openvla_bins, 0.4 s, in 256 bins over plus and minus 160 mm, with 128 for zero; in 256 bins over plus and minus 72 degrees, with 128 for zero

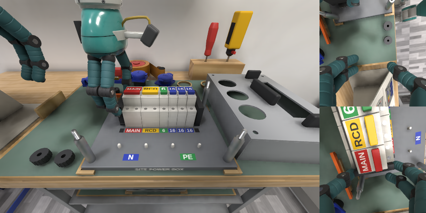R -85 -21 259, -1 80 60, -15 59 -79, 58, tips 0 -39 145, 12 42 147, -12 31 146. L -221 -35 173, -2 77 63, -21 62 -76, 52, tips 0 35 145, 12 -34 147, -12 -34 147. Base. Head 0 37. Camera 215, 0 -80 -60

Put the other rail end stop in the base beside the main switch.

128 127 128 128 128 128 122 128 119 129 128 141 129 128 129 128 128 128 128 128 128 128 105 128 128 128 128 128 128 128 128 128 128 128 128 128 128
